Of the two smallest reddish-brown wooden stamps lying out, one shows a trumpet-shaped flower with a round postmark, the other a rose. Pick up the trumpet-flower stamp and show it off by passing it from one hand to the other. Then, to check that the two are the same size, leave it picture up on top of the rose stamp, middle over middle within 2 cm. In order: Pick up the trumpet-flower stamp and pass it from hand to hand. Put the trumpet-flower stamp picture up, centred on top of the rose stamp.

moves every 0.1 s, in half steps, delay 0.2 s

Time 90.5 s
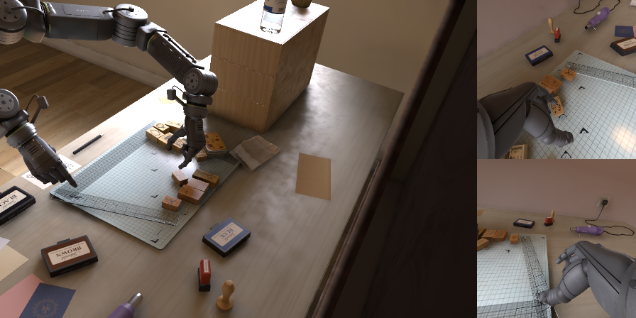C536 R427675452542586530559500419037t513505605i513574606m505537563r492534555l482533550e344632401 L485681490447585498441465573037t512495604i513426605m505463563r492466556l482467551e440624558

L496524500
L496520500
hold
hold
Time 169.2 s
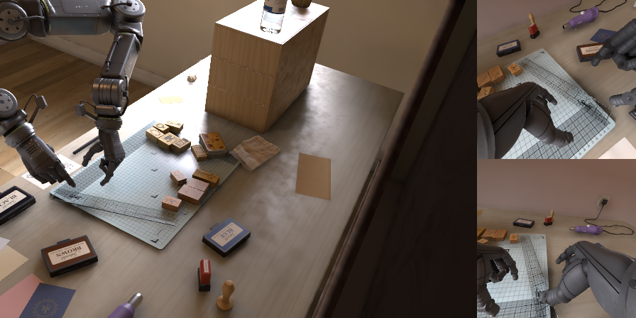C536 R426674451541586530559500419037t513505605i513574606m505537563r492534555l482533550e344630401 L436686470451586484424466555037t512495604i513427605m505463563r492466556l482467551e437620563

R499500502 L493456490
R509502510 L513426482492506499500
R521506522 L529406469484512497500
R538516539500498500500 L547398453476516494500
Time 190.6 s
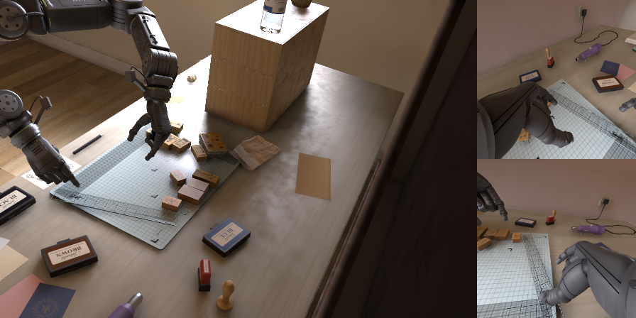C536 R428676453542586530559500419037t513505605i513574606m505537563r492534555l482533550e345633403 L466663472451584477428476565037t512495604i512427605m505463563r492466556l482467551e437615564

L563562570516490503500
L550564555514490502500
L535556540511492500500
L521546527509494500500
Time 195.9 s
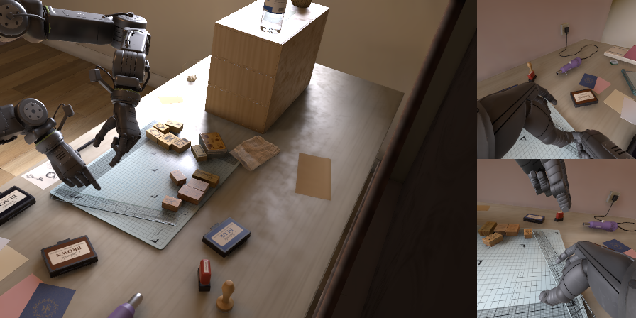C536 R437685462542586531559500419037t513505605i513574606m505537563r492534555l482533550e352640414 L448657454452583472433486573037t512495604i513426605m505463563r492466556l482467551e440628557

R489486495 L511502514502498501500
R480474487 L528506530506496501500
R465462471 L551512553510492502500
R453456459 L567518571513490501500
R449458453 L577524583514490502500
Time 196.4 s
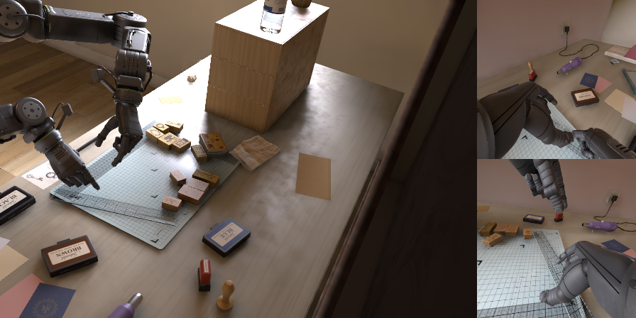C536 R436683462542586531559500420037t513505605i513574606m505537563r492534555l482533550e351639413 L450657455451583472433485572037t512495604i513426605m505463563r492466556l482467551e440627558

R450462456e465464447 L584528588516490503500
R460472462e474462460 L584534588516490503500
R470478474e481464470 L584542588516490503500
R481486485e488474482 L580552586516490503500
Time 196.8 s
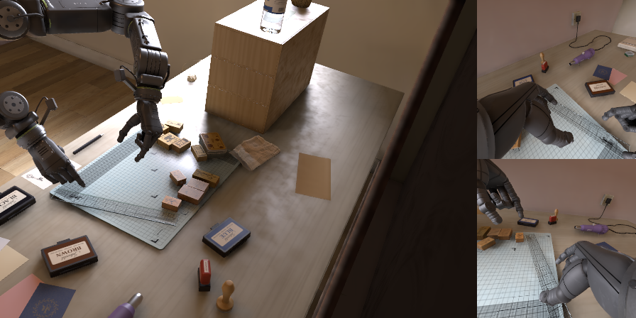C536 R430677455542585531559500419037t513505605i513574606m505537563r492534555l482533550e346635405 L461661467451584476429478567037t512495604i513426605m505463563r492466556l482467551e437617563

L575560582516490503500
L563566570516490503500
R496498498 L550566555514490502500
L535558540511492500500
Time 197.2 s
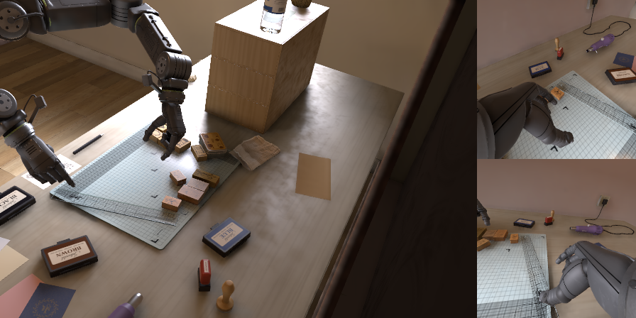C536 R426675452542586531559500419037t513505605i513574606m505537563r492534555l482533550e344630401 L474669480450584480427471562037t512495604i513426605m505463563r492466556l482467551e436613565

L521546527509494500500
L509528515
hold
hold
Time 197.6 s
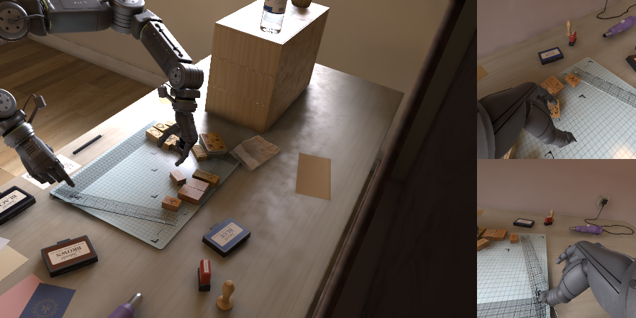C536 R426675451542586531559500419037t513505605i513574606m505537563r492534555l482533550e344630400 L481678488450585483424466556037t512495604i513426605m505463563r492466556l482467551e437617564

hold
hold
L497506501
L499516502500502500500
L499524502
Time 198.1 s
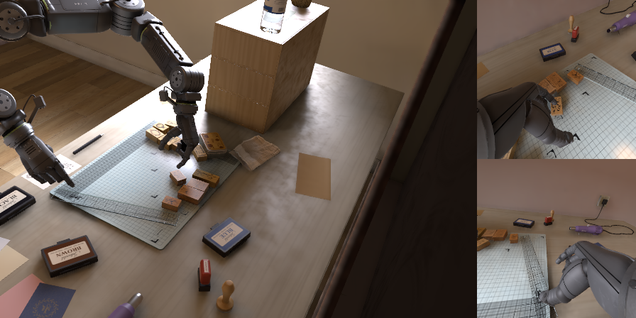C536 R426675451542586531559500419037t513505605i513574606m505537563r492534555l482533550e344630400 L482680489450585484424466555037t512495604i513426605m505463563r492466556l482467551e437618563

L500526500
L498522499
L497518501
L497512501
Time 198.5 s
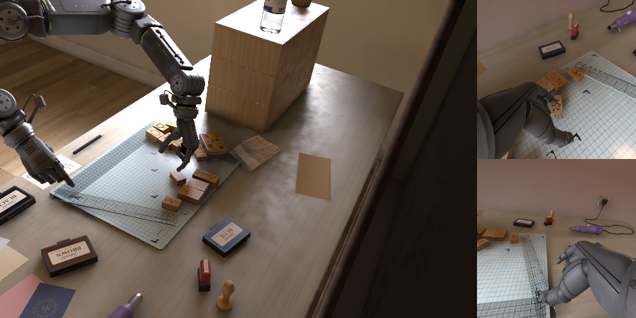C536 R426675451542586531559500419037t513505605i513574606m505537563r492534555l482533550e344630400 L482683489450585484424466556037t512495604i513426605m505463563r492466556l482467551e437620563

L496506500
L488504497
L476504494
L462502487i500499500
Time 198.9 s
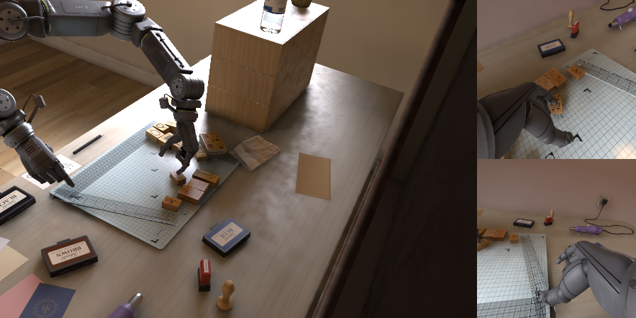C536 R426674451542586531559500419037t513505605i513574606m505537563r492534555l482533550e344630400 L482685489450585484424466556037t512495604i513427605m505463563r492466556l482467551e437621563

L448502483
L434502477i500498500
L424504475
L421500471
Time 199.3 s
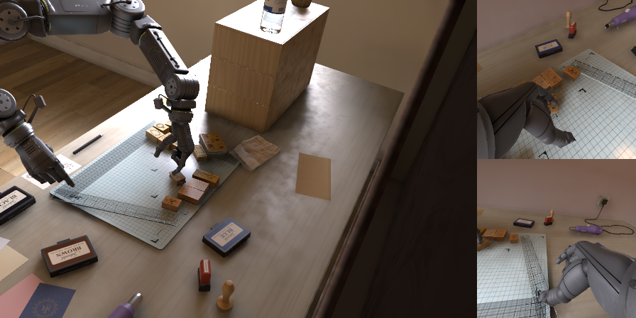C536 R426675451542586531559500419037t513505605i513574606m505537563r492534555l482533550e344630400 L478685487451586484424467556037t512495604i513427605m505463563r492466556l482467551e437619563

L419496470i500501500
L417496470i500501500
L417498470
L417498470
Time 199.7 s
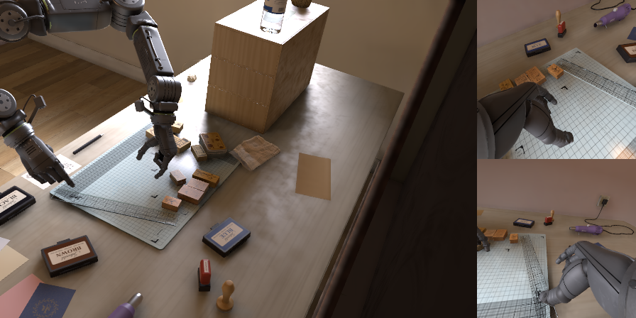C536 R426675451542586531559500419037t513505605i513574606m505537563r492534555l482533550e344630400 L467686482450585485424466556038t512495604i513426605m505463563r492466556l482467551e436615564

L415498469
L417498470
L417498470
L417498470
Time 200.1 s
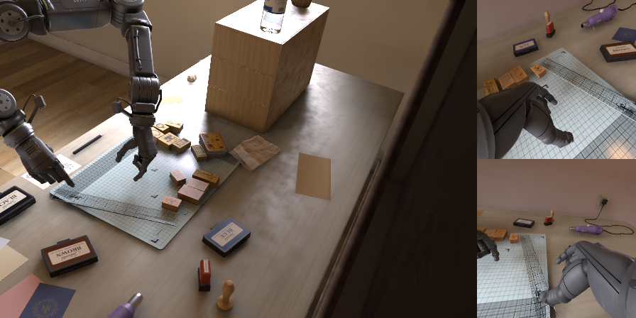C536 R426675451542586531559500419037t513505605i513574606m505537563r492534555l482533550e344630400 L455686478450585485424466556037t512495604i513427605m505463563r492466556l482467551e436614565

L419498470
L427498472
L436498476
L451498482
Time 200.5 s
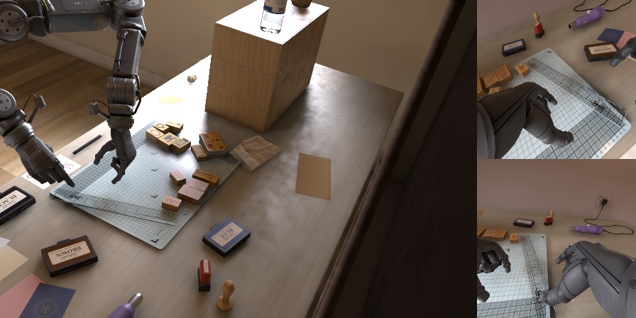C536 R426675451542586531559500419037t513505605i513574606m505537563r492534555l482533550e344630400 L442686473450585485424466556037t512495604i513427605m505463563r492466556l482467551e437617564

L464494486
L478476490
R499500502 L493454490498500499500
R509502510e513492510 L513426482492506499500
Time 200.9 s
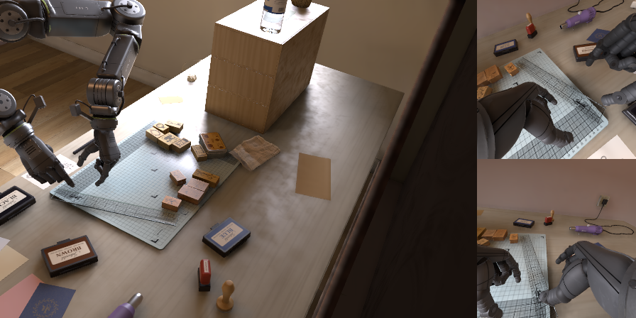C536 R426675451542586531559500419037t513505605i513574606m505537563r492534555l482533550e344630400 L434686469450585484424466556037t512495604i513427605m505463563r492466556l482467551e437622563

R521506522e528492526 L529406469482512496500
R539516539e540510544 L547398453476516496500
R550526549e545526557 L558402443472518494500
R550536551e541536560 L561412442472518494500
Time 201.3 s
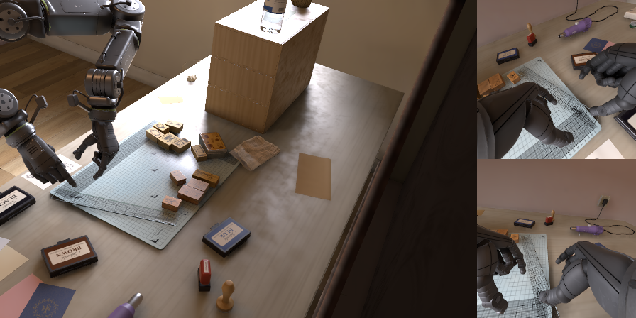C536 R427675453542586531559500419037t513505605i513574606m505537563r492534555l482533550e345629402 L435677466450585483425468559037t512495604i513427605m505463563r492466556l482467551e437620563

R543542541e530546555 L555424446476516494500
R528540530e518548543 L541440457480512496500
R516534518e508544532 L529454469485508495500e511524476
R507522510e503530519 L514470482
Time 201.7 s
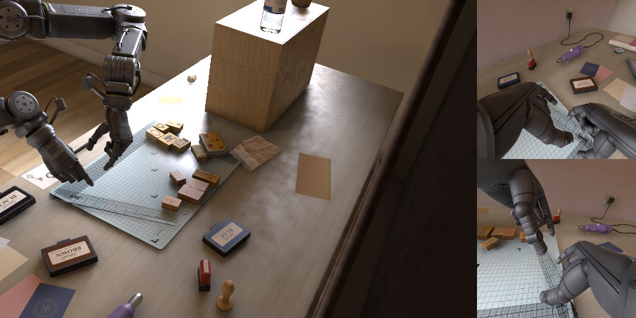C536 R435680460541586531559500420037t513505605i513574606m505537563r492534555l482533550e351634410 L444663458451584476431480569037t512495604i513427605m505463563r492466556l482467551e439625560

hold
hold
hold
hold
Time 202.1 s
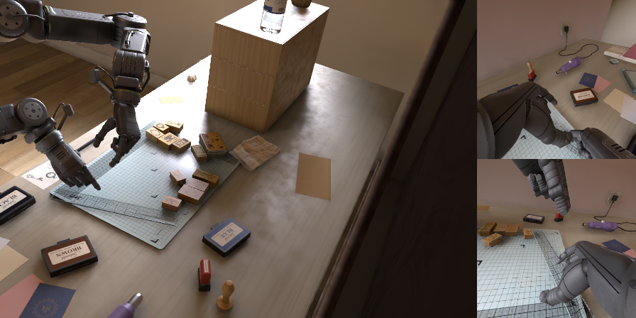C536 R437685462541586531559500419037t513505605i513574606m505537563r492534555l482533550e352639414 L448657454452583472433485573037t512495604i513427605m505463563r492466556l482467551e440628557

R490486493 L511502514502498501500
R480474487 L528506530506496501500
R467462472 L551512553510494502500
R454456460 L568516570512492503500
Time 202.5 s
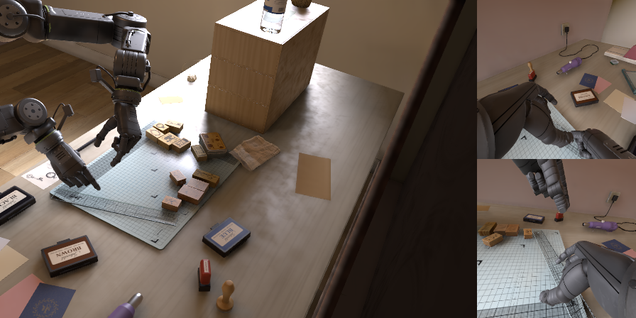C536 R437684462542586531559500419037t513505605i513574606m505537563r492534555l482533550e352639414 L449657455452583472433485572037t512495604i513427605m505463563r492466556l482467551e440628557

R449458453 L578524581514490502500
R450462456e466468450 L584528588516490503500
R457472463e472466459 L584536588516490503500
R468478473e481464470 L584542588516490503500
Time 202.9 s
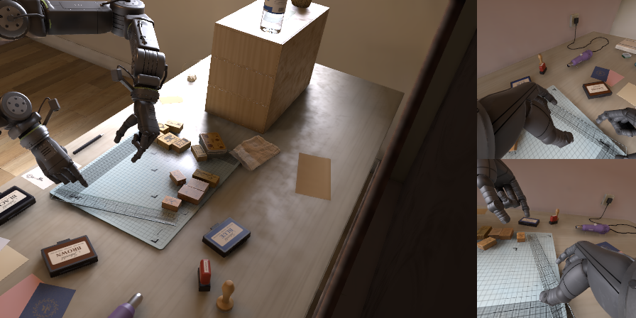C536 R431678456542585531559500419037t513505605i513574606m505537563r492534555l482533550e348636407 L460660465451584475430479568037t512495604i513427605m505463563r492466556l482467551e438620562

Re490474483 L581552584516490503500
R489492491 L576560580516490503500
L563564570516490503500
L550564555514490502500
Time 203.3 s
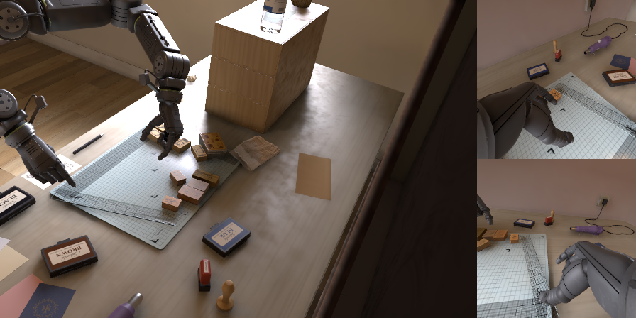C536 R426675452542585531559500419037t513505605i513574606m505537563r492534555l482533550e344631401 L473668479450584480427472563037t512495604i513427605m505463563r492466556l482467551e436614564

L533556539513492501500
L521546527
L511530516
hold
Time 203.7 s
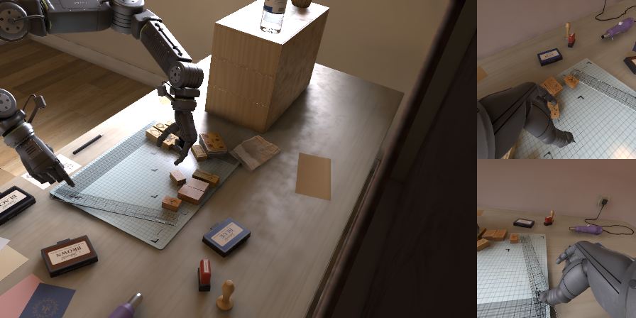C536 R426674451542586531559500419037t513505605i513574606m505537563r492534555l482533550e344630400 L481677487449585483425466557037t512495604i513427605m505463563r492466556l482467551e437617564

hold
hold
hold
L496506500501500498500
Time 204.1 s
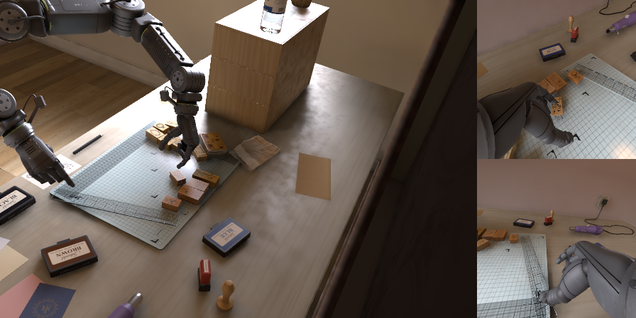C536 R426674451542586531559500419037t513505605i513574606m505537563r492534555l482533550e344630400 L482680489450585484424466556037t512495604i513427605m505463563r492466556l482467551e437619563

L496514500
L496522500
L496524500
L497522501
L497518501
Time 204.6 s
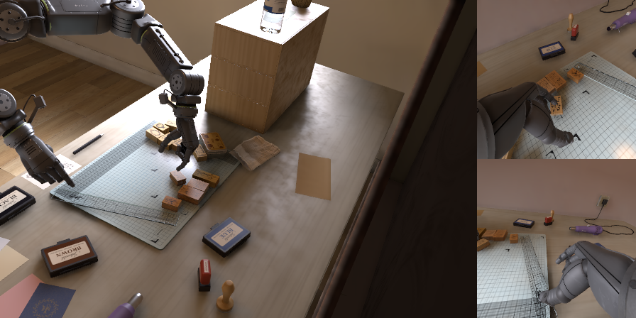C536 R426674451542586531559500419037t513505605i513574606m505537563r492534555l482533550e344630400 L482683489450585484424466556037t512495604i513427605m505463563r492466556l482467551e437619563

L497512501
L496506500
L488502497
L478502495502500501500
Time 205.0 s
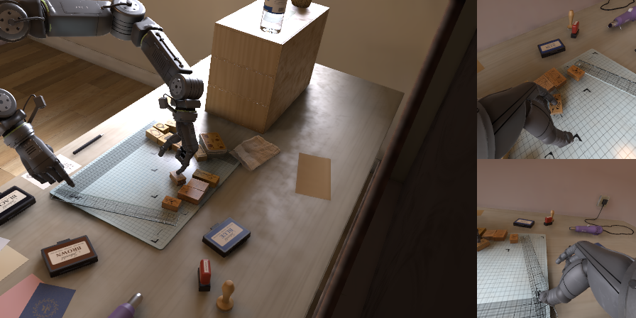C536 R426674451542586531559500419037t513505605i513574606m505537563r492534555l482533550e344630400 L482685489450585484424466556037t512495604i513427605m505463563r492466556l482467551e437621563

L464502488
L449502482i499499501
L434502477
L425504473i499498500
